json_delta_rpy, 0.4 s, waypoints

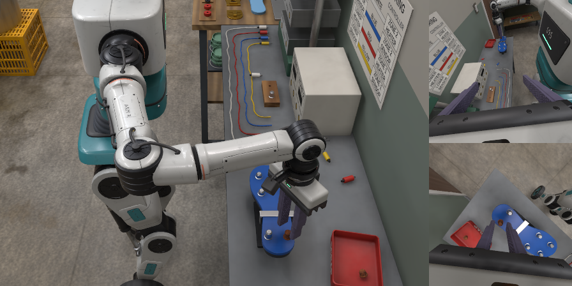R 401 -527 119, 0 0 -100, -46 89 0, 33. L 318 175 362, 18 -73 -66, -98 -14 -12, 128. Base. Camera 185 -1132 956, 6 73 -69, 100 -8 0

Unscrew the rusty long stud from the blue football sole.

{"right": {"position": {"x": 0.5, "y": 0.3, "z": -22.3}, "rotation": {"roll": 0.0, "pitch": -0.1, "yaw": 0.0}, "grip": 0.19}, "left": {"position": {"x": 0.0, "y": 0.0, "z": -0.1}}}
